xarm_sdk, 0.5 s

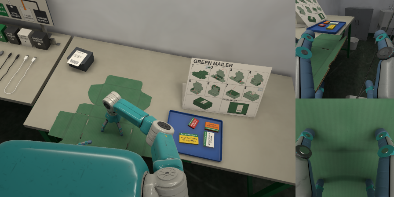R 463 -39 864, -2 0 -100, -79 -62 1, 126, tips 0 -73 123, 73 0 123, 0 73 123, -73 0 123. L 236 42 947, 13 -97 -18, -67 -22 71, 126, tips 0 73 123, 73 0 123, 0 -72 123, -73 0 123. Base. Camera -133 -191 1983, 57 -1 -82, 7 -100 6
right.set_servo_cartesian([463.0, -39.1, 863.7, 179.3, 0.6, -51.8])
right.set_gripper_position(850)
right.move_thumb(0.0, -73.0, 122.8)
right.move_index(73.5, 0.0, 122.9)
right.move_middle(0.0, 72.8, 122.9)
right.move_ring(-73.1, 0.0, 122.7)
left.set_servo_cartesian([236.1, 41.8, 947.3, 104.4, -43.3, -2.3])
left.set_gripper_position(850)
left.move_thumb(0.0, 72.7, 123.1)
left.move_index(72.8, 0.0, 123.1)
left.move_middle(0.0, -71.7, 123.3)
left.move_ring(-72.8, 0.0, 123.1)
base.move(0.0, 0.0, 0.0)

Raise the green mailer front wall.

right.set_servo_cartesian([460.6, -39.8, 858.0, 179.3, 0.3, -51.6])
right.move_thumb(0.0, -72.7, 123.3)
right.move_index(70.4, 0.0, 123.9)
right.move_middle(0.0, 72.8, 123.9)
right.move_ring(-71.0, 0.0, 123.7)
left.set_servo_cartesian([306.9, 44.1, 958.4, 111.6, -42.9, -13.9])
left.move_middle(0.0, -75.1, 122.1)
